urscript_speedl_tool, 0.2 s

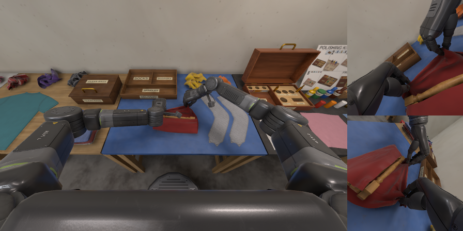R 97 573 485, 0 98 21, -100 0 1, 0, tips 17 44 125, 21 58 125, 3 50 127, -12 47 122, -27 48 110. L -62 564 441, 0 95 31, -1 31 -95, 0, tips 14 -39 125, 22 -51 126, 3 -50 126, -12 -47 121, -27 -49 110. Base. Head 0 54. Camera 623, 0 82 58, 100 0 0

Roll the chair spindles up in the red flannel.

speedl(in_tool([0.000, -0.002, 0.000, 0.00, 0.00, 0.00]), a=5) # right
rq_move(255) # right
set_thumb([0.000, 0.000, 0.000]) # right
set_index([0.000, 0.000, 0.000]) # right
set_middle([0.000, 0.000, 0.000]) # right
set_ring([0.000, 0.000, 0.000]) # right
set_little([0.000, 0.000, 0.000]) # right
speedl(in_tool([0.002, 0.000, -0.001, 0.00, 0.00, 0.00]), a=5) # left
rq_move(255) # left
set_thumb([0.000, 0.000, 0.000]) # left
set_index([0.000, 0.000, 0.000]) # left
set_middle([0.000, 0.000, 0.000]) # left
set_ring([0.000, 0.000, 0.000]) # left
set_little([0.000, 0.000, 0.000]) # left
set_base([0.000, 0.000, 0.00])
set_head([0.00, 0.00])
